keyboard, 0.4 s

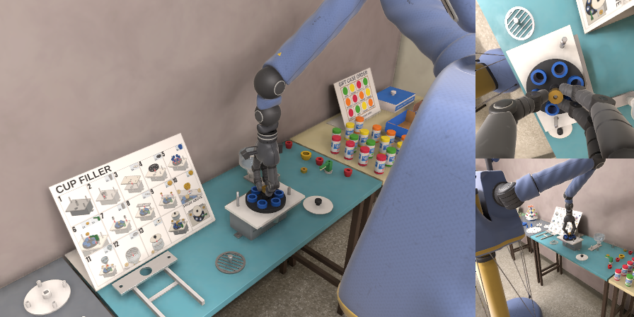R 82 798 1138, 1 100 0, -33 0 94, 15, tips 0 -21 176, 15 17 178, -15 16 177. Base. Camera 961, -1 52 86, 100 1 0

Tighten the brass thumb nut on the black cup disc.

> a1 w1 e40 x15 thumb 0 2 0 index 0 -1 -1 middle 0 -1 0
